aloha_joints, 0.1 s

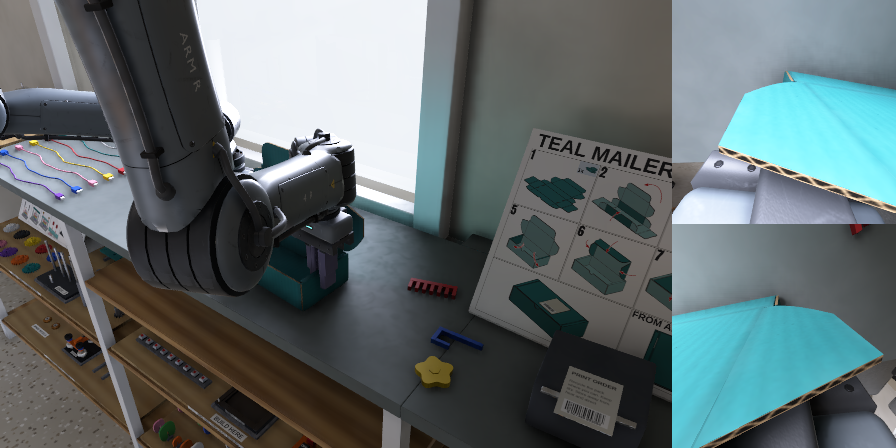R joints -1 7 -20 85 -31 -80 54, 372 -129 41, 1 -1 -100, -6 -100 1, 12. L joints 1 2 -18 81 -35 -75 49, 385 81 41, 1 -12 -99, -6 -99 12, 13. Torso joints 709. Base. Camera -153 -593 565, 66 54 -52, 63 -78 -2
[0.009, 0.035, -0.308, 1.406, -0.618, -1.316, 0.856, 0.14, -0.026, 0.118, -0.353, 1.482, -0.541, -1.389, 0.951, 0.13, 0.709, 0.000, 0.000, 0.000]

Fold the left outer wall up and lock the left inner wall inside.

[0.014, 0.025, -0.295, 1.396, -0.626, -1.327, 0.851, 0.30, -0.026, 0.108, -0.334, 1.481, -0.551, -1.395, 0.942, 0.30, 0.708, 0.000, 0.000, 0.000]
